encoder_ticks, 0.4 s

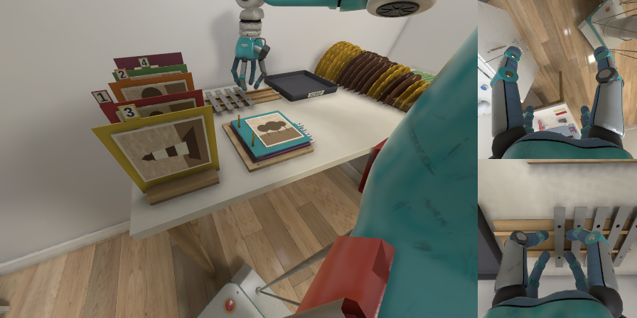R joints 41 60 -37 77 70 -89 -5, 494 -460 40, -1 1 -100, 93 38 0, 40, tips 0 -27 123, 27 0 123, 0 27 123, -27 0 123. L joints 81 105 -58 110 -67 103 -62, 344 467 346, 0 1 -100, 0 -100 -1, 126, tips 0 73 123, 73 0 123, 0 -73 123, -73 0 123. Torso joints 475. Base. Head -45 46. Camera 133 -57 247, 49 -49 -72, -71 -71 0
2512,2726,1627,2923,2848,1035,1988,40,0,-27,123,27,0,123,0,27,123,-27,0,123,2964,3241,1384,3295,1283,3220,1342,126,0,73,123,73,0,123,0,-73,123,-73,0,123,475,0,0,2048,1535,2570

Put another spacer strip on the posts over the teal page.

2511,2722,1624,2921,2840,1041,1985,40,0,-27,123,27,0,123,0,26,123,-27,0,123,2964,3240,1384,3294,1283,3220,1342,126,0,73,123,73,0,123,0,-73,123,-73,0,123,475,0,0,2048,1537,2570
